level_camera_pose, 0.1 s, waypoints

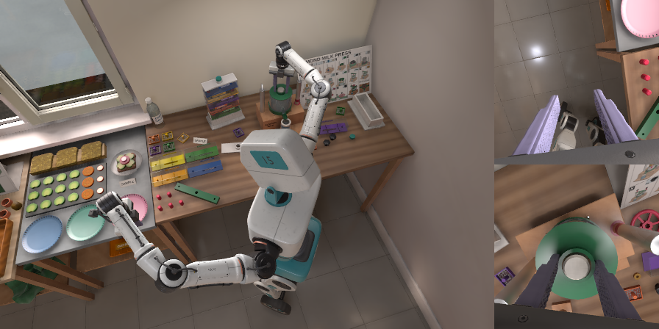R 125 1147 1228, 0 100 0, 96 0 -28, 53. L -484 1083 401, 0 100 0, -20 0 98, 53. Base. Camera 1391, -5 84 54, 100 5 0
R531787557500600500596500472053 L379771350500600500480500598053 B500500500

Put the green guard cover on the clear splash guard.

R531787557500600500596500472048
